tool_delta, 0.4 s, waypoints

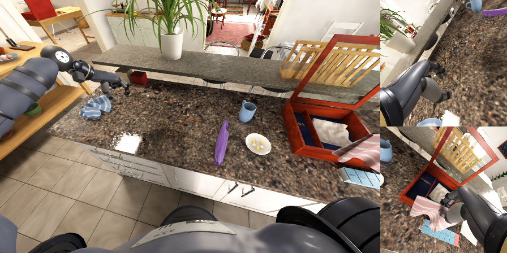R 614 311 198, -1 100 0, 27 0 96, 0, tips 16 42 123, 23 56 125, 6 55 124, -10 43 56, -22 42 51. L -325 374 475, 1 100 1, -75 2 -66, 42, tips 15 -18 124, 24 -75 126, 7 -75 125, -10 -40 66, -21 -39 60. Base. Head -6 52. Camera 548, 0 78 62, 100 0 0

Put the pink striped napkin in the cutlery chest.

R444502548500499498500t501512495i499493498m500494497r500500500l500500500 L500500500500500500501t500500500i500501500r500500499l500500500 B500500500
